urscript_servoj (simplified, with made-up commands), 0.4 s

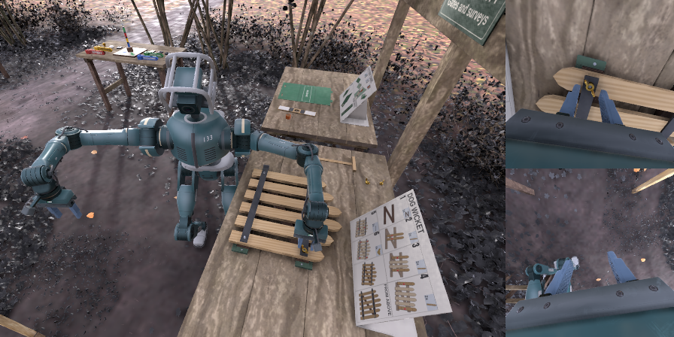R joints 126 73 -114 92 -79 101 19, 426 -448 141, 0 0 -100, -1 -100 0, 64. L joints 104 59 -101 68 -84 92 -5, 525 458 80, 2 0 -100, -25 -97 0, 36. Torso joints 258. Base. Camera 1003 230 922, -73 3 -68, 2 100 2
right: servoj([2.2050, 1.2747, -1.9892, 1.6125, -1.3868, 1.7606, 0.3272])
right: rq_move(106)
left: servoj([1.8080, 1.0295, -1.7701, 1.1951, -1.4627, 1.6017, -0.0918])
left: rq_move(172)
set_torso([0.258])
set_base([0.000, 0.000, 0.0000])

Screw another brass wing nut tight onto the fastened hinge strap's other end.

right: servoj([2.2064, 1.2736, -1.9883, 1.6107, -1.3858, 1.7628, 0.3267])
left: servoj([1.8219, 1.0227, -1.8137, 1.1889, -1.4440, 1.5839, 0.5755])
set_torso([0.257])
